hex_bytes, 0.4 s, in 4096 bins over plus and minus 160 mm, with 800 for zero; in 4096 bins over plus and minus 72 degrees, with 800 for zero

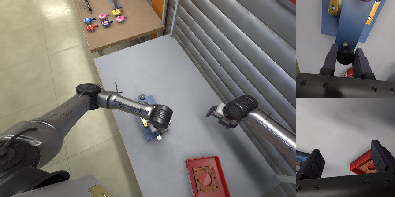R 346 628 170, 0 100 0, 84 0 -54, 94. L 48 652 137, -1 100 0, 88 1 47, 32. Base. Head 33 66. Camera 797, 0 91 41, 100 0 0

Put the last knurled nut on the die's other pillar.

80080080080080080001080B7FB82F7FE8007F6FFF800800800800800
